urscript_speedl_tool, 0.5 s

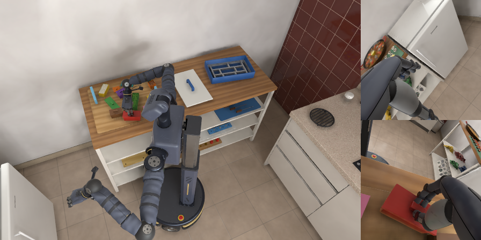R -350 1496 1214, 1 100 -1, 1 -1 -100, 10, tips 15 36 123, 23 61 125, 6 61 124, -10 43 55, -22 42 51. L -493 1330 489, 0 100 0, 100 0 3, 96, tips 15 12 123, 21 -106 124, 4 -106 125, -13 -107 122, -28 -104 102. Base. Camera 1572, 1 79 61, 100 -1 0

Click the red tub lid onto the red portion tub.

speedl(in_tool([-0.002, -0.001, 0.040, 0.00, 0.00, 0.00]), a=5) # right
rq_move(255) # right
set_thumb([0.000, 0.000, 0.000]) # right
set_index([0.000, 0.000, 0.000]) # right
set_middle([0.000, 0.000, 0.000]) # right
set_ring([0.000, 0.000, 0.000]) # right
set_little([0.000, 0.000, 0.000]) # right
speedl(in_tool([0.000, 0.000, 0.000, 0.00, 0.00, 0.00]), a=5) # left
rq_move(0) # left
set_thumb([0.000, 0.000, 0.000]) # left
set_index([0.000, 0.000, 0.000]) # left
set_middle([0.000, 0.000, 0.000]) # left
set_ring([0.000, 0.000, 0.000]) # left
set_little([0.000, 0.000, 0.000]) # left
set_base([0.000, 0.000, 0.000])
